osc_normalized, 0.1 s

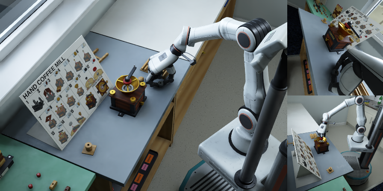R 543 96 -2, 0 0 -100, 40 92 0, 11, tips 25 43 154, 25 88 156, 9 62 98, -14 57 87, -30 57 78. Base. Camera -442 979 1389, 52 -42 -74, -63 -78 -1

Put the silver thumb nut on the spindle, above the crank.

[0.000, 0.000, 0.000, 0.000, 0.000, 0.000, 1.00, 0.000, -0.018, 0.006, -0.005, 0.016, 0.007, 0.000, 0.000, -0.008, 0.005, 0.000, -0.009, 0.000, 0.002, -0.007, 0.000, 0.000, 0.000]
